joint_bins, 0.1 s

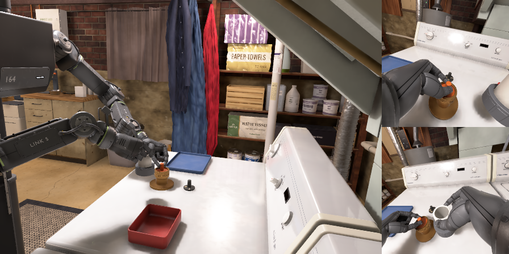R joints 15 23 -42 113 7 -51 87, 501 3 150, 21 73 -65, 96 -27 0, 22, tips 12 15 104, 12 63 105, 5 38 52, -8 36 47, -18 35 43. L joints 29 44 -69 104 -18 -42 139, 526 107 78, 41 -66 -64, -87 -49 -4, 2, tips 13 -30 104, 13 -51 105, 6 -38 53, -9 -35 47, -18 -35 43. Torso joints 919. Base. Camera 766 -728 424, -16 96 -23, 98 17 3

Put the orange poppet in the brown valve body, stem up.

128 128 128 128 128 128 128 24 128 128 128 128 128 128 128 128 128 128 128 128 128 128 128 128 128 128 127 128 128 128 0 128 128 128 128 128 128 128 128 128 128 128 128 128 128 128 128 128 128 128
